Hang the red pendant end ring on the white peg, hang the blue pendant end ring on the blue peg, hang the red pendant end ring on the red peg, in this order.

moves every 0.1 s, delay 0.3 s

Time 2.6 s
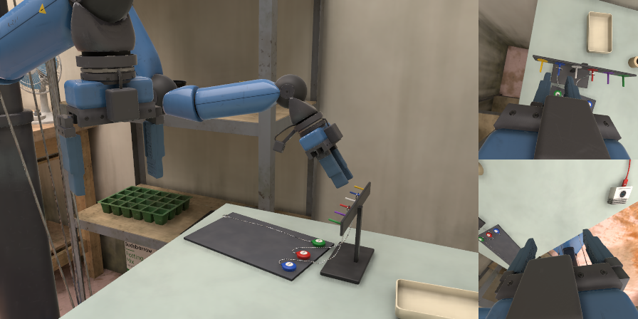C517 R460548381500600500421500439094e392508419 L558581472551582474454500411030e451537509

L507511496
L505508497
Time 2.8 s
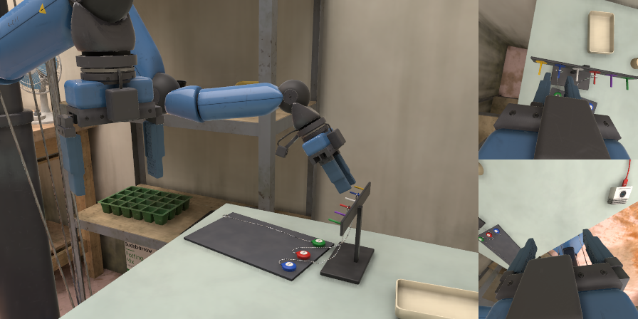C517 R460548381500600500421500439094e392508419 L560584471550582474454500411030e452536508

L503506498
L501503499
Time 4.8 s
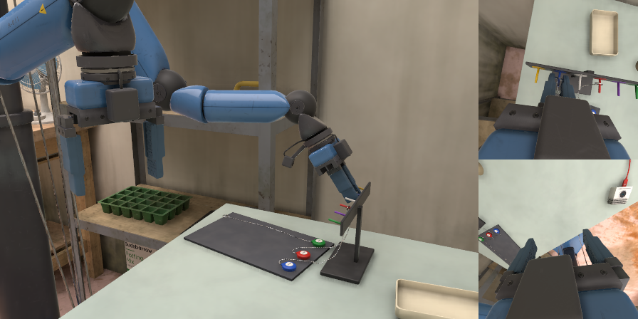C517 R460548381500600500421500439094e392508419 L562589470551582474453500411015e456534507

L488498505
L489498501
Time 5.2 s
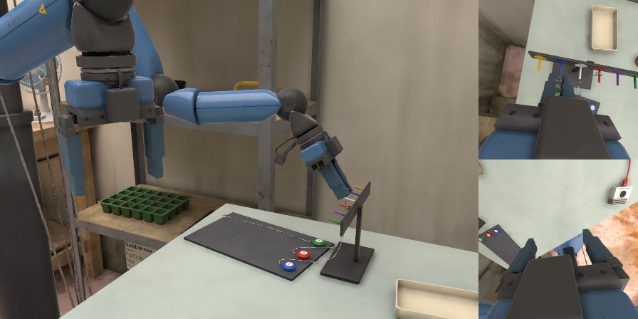C517 R460548381500600500421500439094e392508419 L557588472551582474453500411015e451536509

L491500481
L494500485
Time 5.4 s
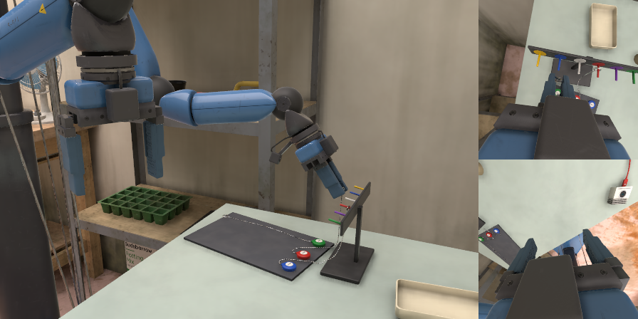C517 R460548382500600500421500439094e392508419 L555587472551582474454500411015e449537509

L497500491
hold
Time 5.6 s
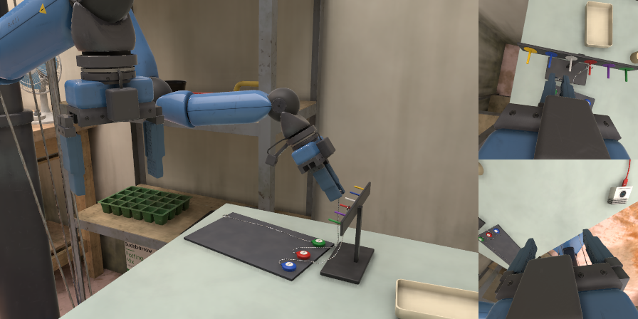C517 R460548382500600500421500439094e392508419 L553588467551582474454500411015e447538508

hold
hold
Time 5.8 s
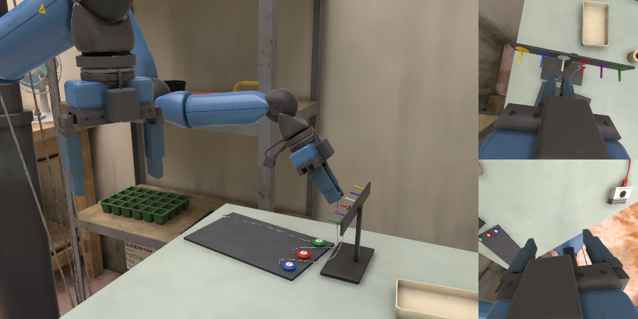C517 R460548381500600500421500439094e392508419 L552588464551582474454500411015e447538507

L500499500
hold
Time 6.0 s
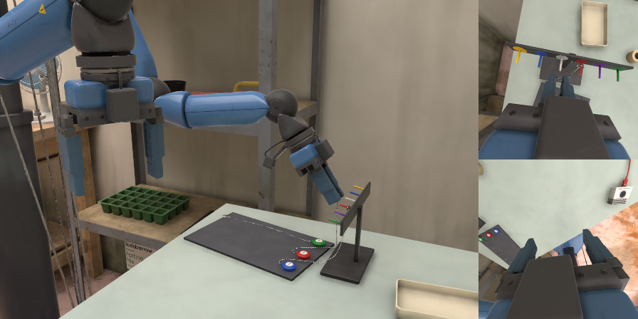C517 R460548381500600500421500439094e392508419 L552588464551582474454500411015e447538507

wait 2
L503499498
L506499496
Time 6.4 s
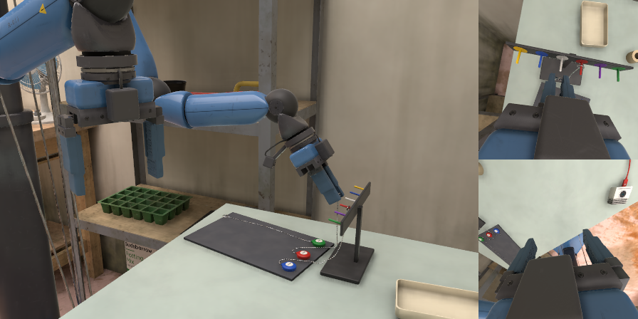C517 R460548381500600500421500439094e392508419 L552588464551582474454500411015e447538507

L509500495
L510502494
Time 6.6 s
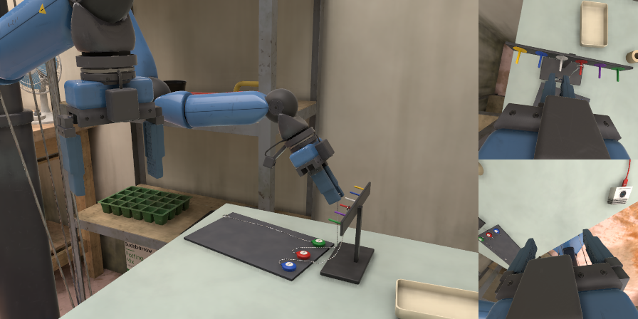C517 R460548381500600500421500439094e392508419 L552588464550582474453500411015e447538507

L510501494
L508501495
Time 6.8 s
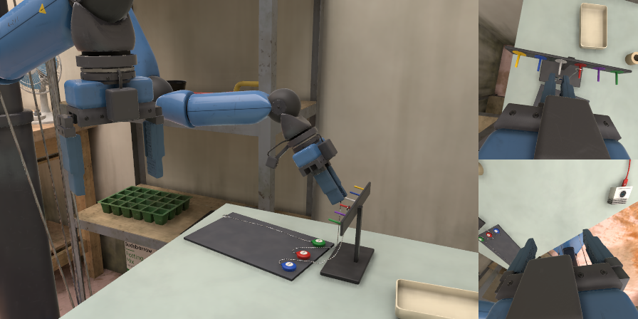C517 R460548382500600500421500439094e392508419 L553587463551582474453500411015e448537506

L506501497
L503502499
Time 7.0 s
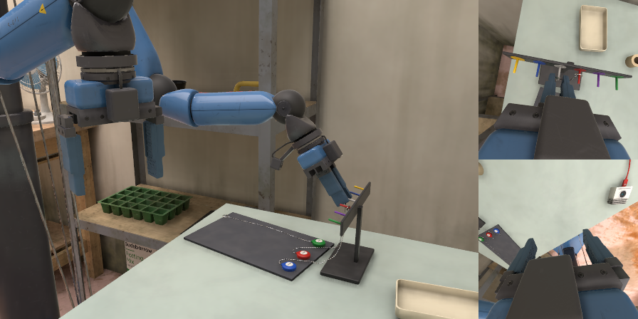C517 R460548381500600500421500439094e392508419 L556588461550582474453500411015e451536505

L501502500
L500501500500500500516
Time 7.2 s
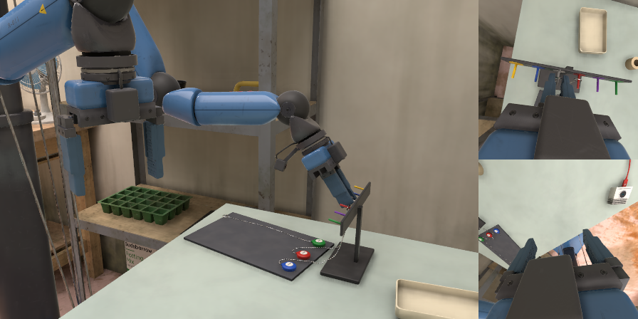C517 R460548381500600500421500439094e392508419 L558588460550582474453500411015e453535504

L500500500
hold
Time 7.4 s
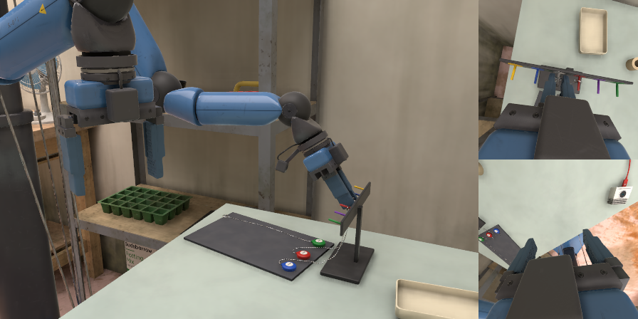C517 R460548381500600500421500439094e392508419 L558589460550582474453500411015e454534504

hold
hold
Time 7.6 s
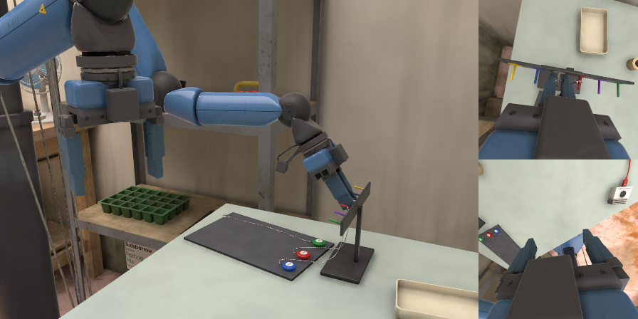C517 R460548381500600500421500439094e392508419 L558589460550582474453500411016e454534504

hold
L497495502
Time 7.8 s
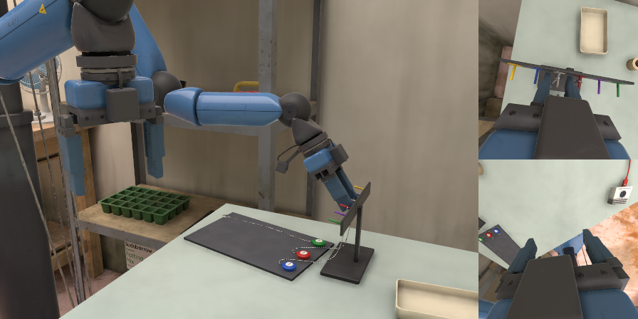C517 R460548381500600500421500439094e392508419 L558589460550582474453500411031e454534504

L493489504
L489484506
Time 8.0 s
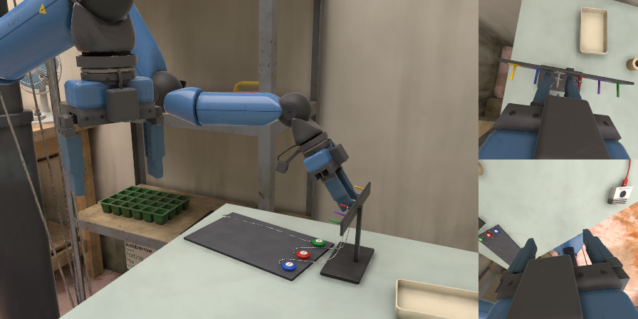C517 R460548381500600500421500439094e392508419 L558589460550582474453500411031e454534504

L487482504
L486488493
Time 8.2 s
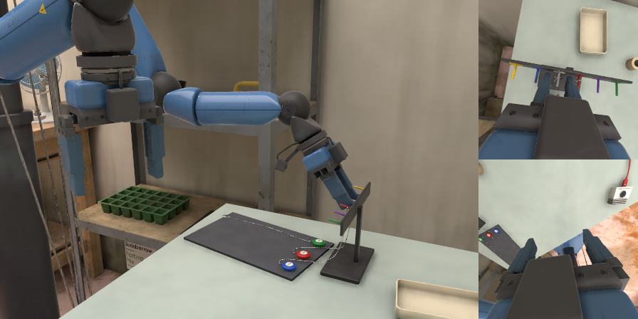C517 R460548381500600500421500439094e392508419 L557588461550582474453500411031e454534504

L485496481
L489499480
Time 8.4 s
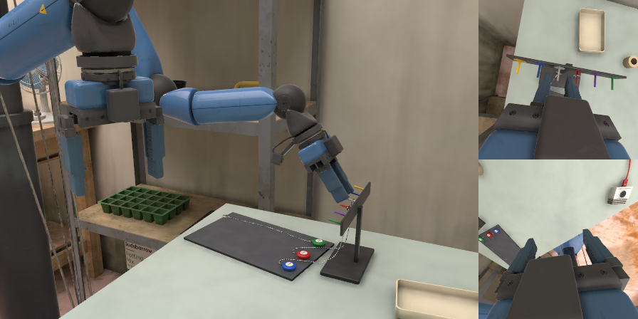C517 R460548381500600500421500439094e392508419 L555584462551582474453500411031e451536505

L493500486
L496500492
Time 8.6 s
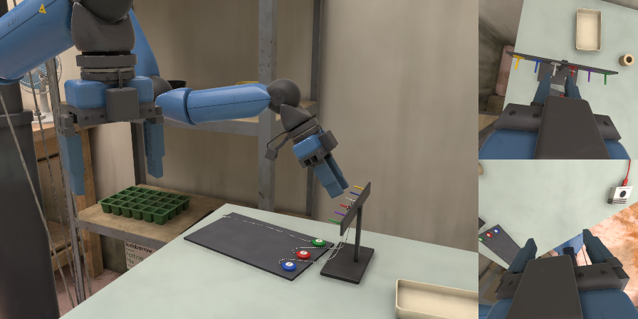C517 R460548382500600500421500439094e392508419 L552582459551582474454500411031e449537505

hold
hold
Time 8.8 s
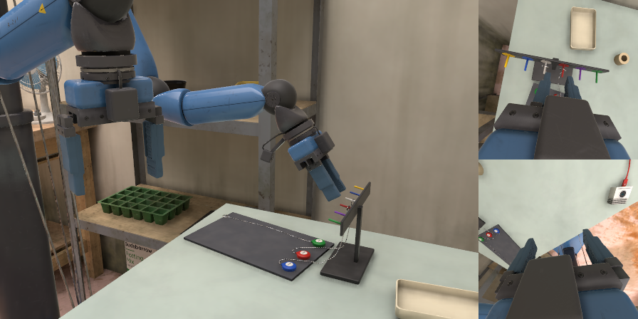C517 R460548381500600500421500439094e392508419 L549582455551582474454500411031e447537504

hold
L500500500
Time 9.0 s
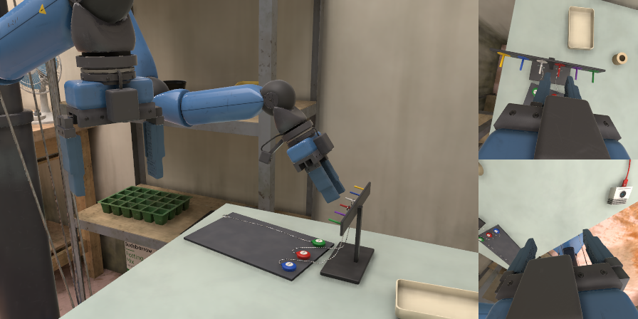C517 R460548381500600500421500439094e392508419 L549582454550582474454500411031e447537504

hold
hold
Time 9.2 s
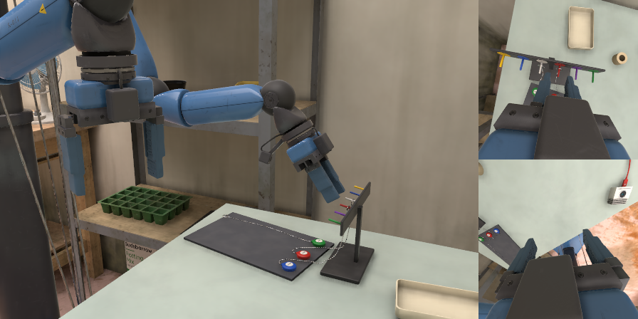C517 R460548382500600500421500439094e392508419 L549582454550582474454500411031e447537504

hold
L503505498
L506510497
L508513496
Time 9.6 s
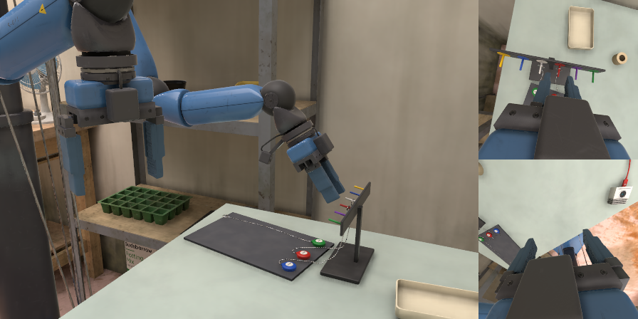C517 R460548381500600500421500439094e392508419 L549582454550582474453500411031e447537504

L509514495
L507512496
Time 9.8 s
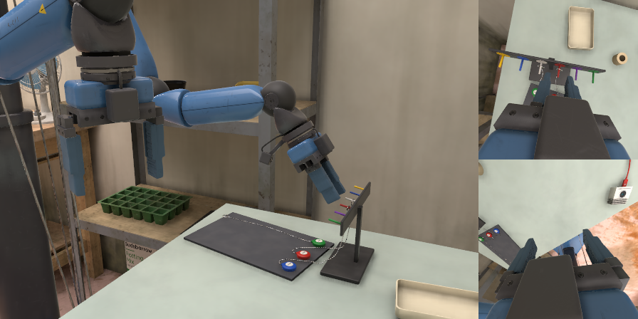C517 R460548381500600500421500439094e392508419 L549583454550582474453500411031e448537503

L505508497
hold
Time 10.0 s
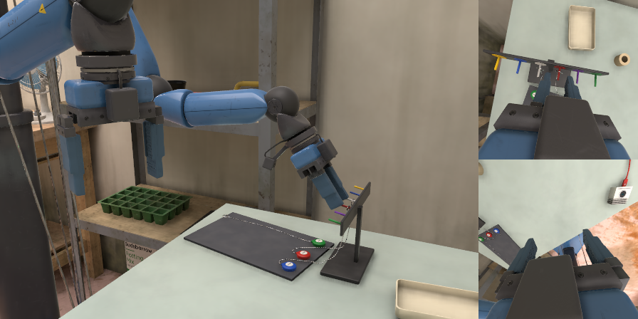C517 R460548382500600500421500439094e392508419 L551586453550582474453500411031e449536502

hold
hold
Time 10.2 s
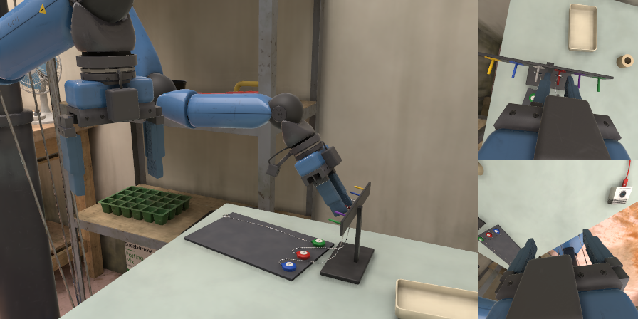C517 R460548381500600500421500439094e392508419 L553589452550582474453500411031e451535501

L499500500500500500470
hold
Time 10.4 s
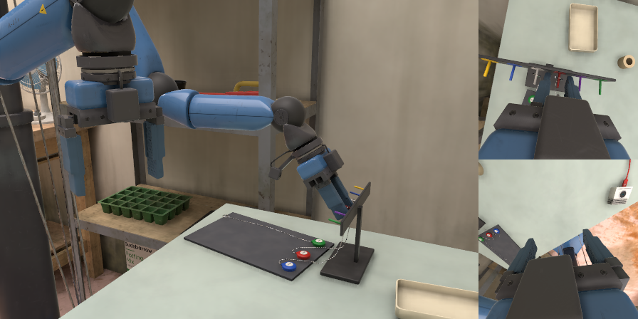C517 R460548381500600500421500439094e392508419 L554590451550582474453500411031e452535501

L500500500
hold
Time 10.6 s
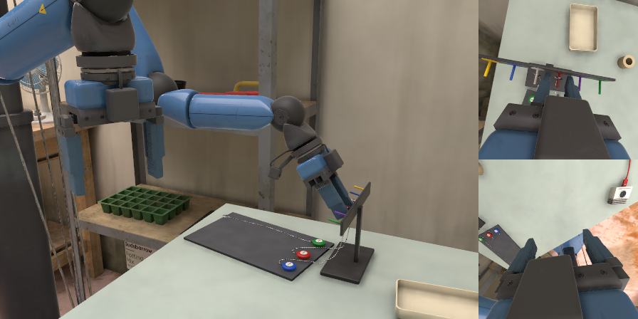C517 R460548382500600500421500439094e392508419 L554590451550582474453500411031e452535501

hold
hold
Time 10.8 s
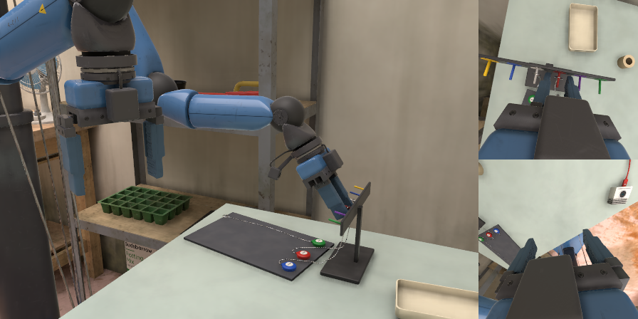C517 R460548381500600500421500439094e392508419 L553590451550582474453500411030e452535501

hold
hold
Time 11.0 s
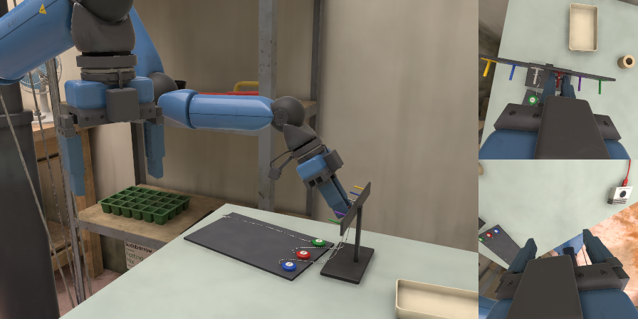C517 R460548381500600500421500439094e392508419 L554590451550582474453500411015e452535501

L499498501
L498497502
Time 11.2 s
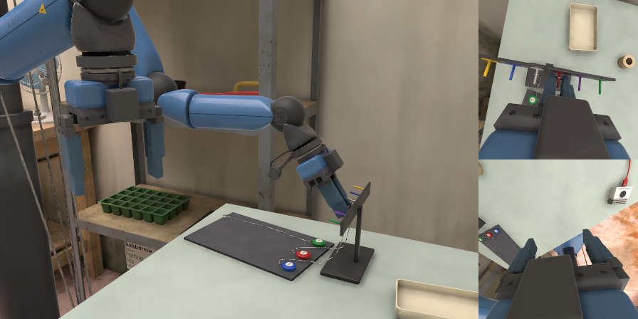C517 R460548381500600500421500439094e392508419 L554590451550582474453500411015e452535501

L495496503
L491496505
L488497506
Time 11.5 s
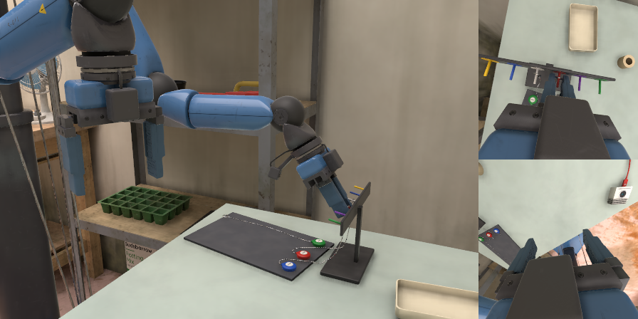C517 R460548381500600500421500439094e392508419 L553590451550582474453500411015e452535501

L488497506
L490498507
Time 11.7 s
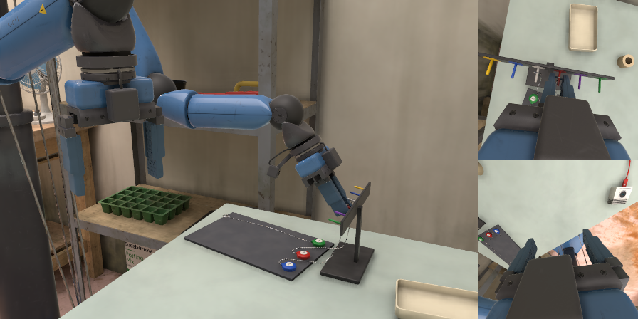C517 R460548381500600500421500439094e392508419 L553589452550582474453500411015e451535502

L494499509
L503499516
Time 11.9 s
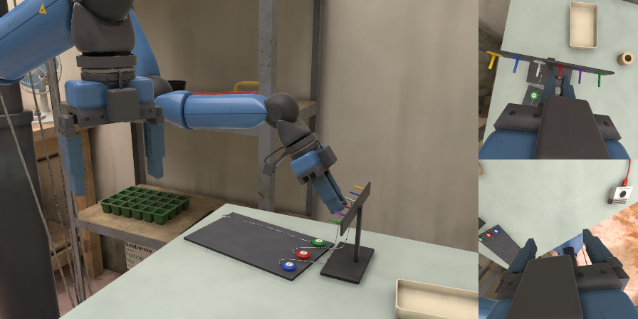C517 R460548381500600500421500439094e392508419 L550588453550582474453500411015e448537503

L510499524
L516500530
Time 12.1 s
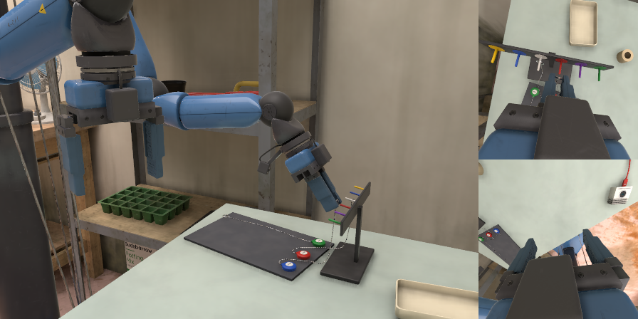C517 R460548381500600500421500439094e392508419 L548588455550582474453500411015e446538504

L518500531
L515500525
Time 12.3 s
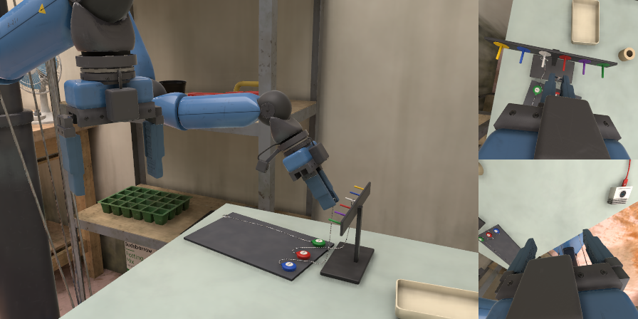C517 R460548381500600500421500439094e392508419 L548588458550582474453500412015e445538506

L511500517
L505500509
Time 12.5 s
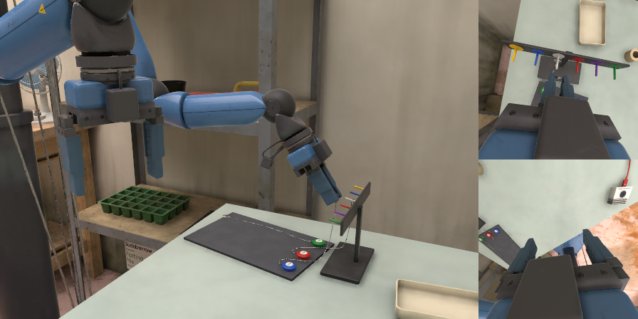C517 R460548381500600500421500439094e392508419 L551588464550582473453500412015e446538507

L501499503
L500499501
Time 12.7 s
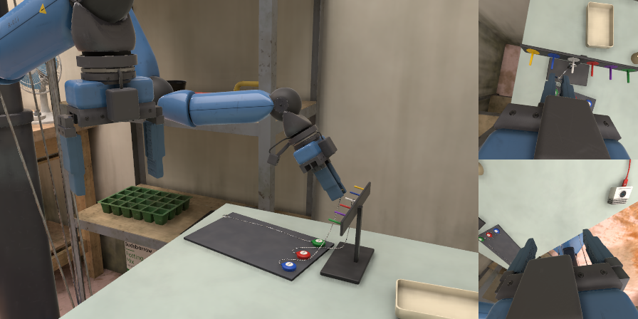C517 R460548382500600500421500439094e392508419 L555588470550582473453500412015e449538509

hold
hold
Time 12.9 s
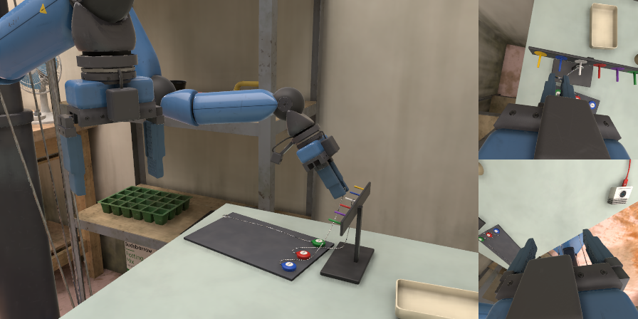C517 R460548382500600500421500439094e392508419 L556588472550582473453500412015e450537509

hold
hold
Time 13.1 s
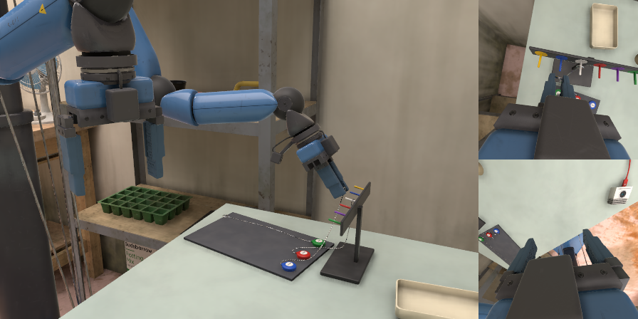C517 R460548381500600500421500439094e392508419 L556588473550582474453500412015e450537509

hold
hold
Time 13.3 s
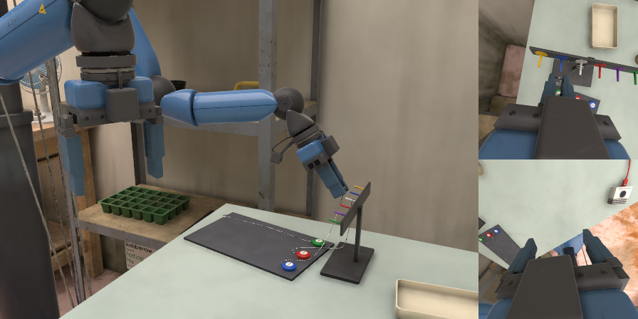C517 R460548381500600500421500439094e392508419 L556588473550582474453500411015e450537509

L503500498
L507501496
L509501495
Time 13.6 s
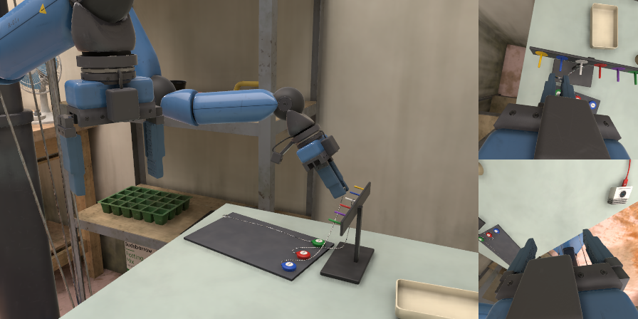C517 R460548381500600500421500439094e392508419 L556588473550582474453500411015e450537509

L510502495
L510502495
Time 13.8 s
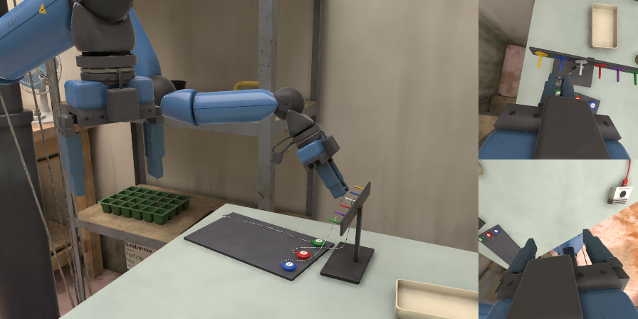C517 R460548381500600500421500439094e392508419 L557588472550582474453500411015e450537509

L509501495
L505501496
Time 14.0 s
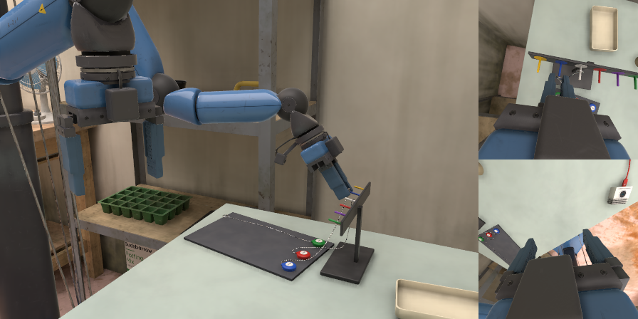C517 R460548381500600500421500439094e392508419 L559588471550582474453500411015e452536508

L503501498
L501502500
